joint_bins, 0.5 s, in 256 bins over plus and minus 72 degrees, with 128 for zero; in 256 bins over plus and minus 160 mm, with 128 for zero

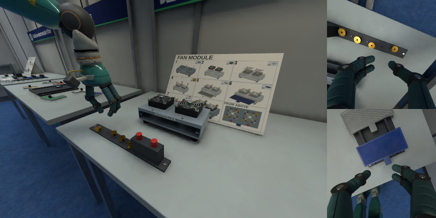R joints 64 101 -45 137 -92 80 -11, 367 -337 194, 25 -9 -96, -36 -93 -1, 47, tips 0 -33 145, 12 31 146, -12 31 146. L joints 82 101 -88 124 -93 62 149, 368 393 89, 8 2 -100, -28 96 -1, 30, tips 0 24 146, 12 -23 146, -12 -23 146. Torso joints 467. Base. Head 32 25. Camera 186 49 249, 77 48 -42, 53 -85 0

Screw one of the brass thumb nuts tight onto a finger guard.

128 128 128 128 128 128 128 97 128 128 128 128 128 128 128 128 128 119 130 124 122 130 121 119 62 128 128 128 128 128 128 128 128 128 128 128 128 128 128 128
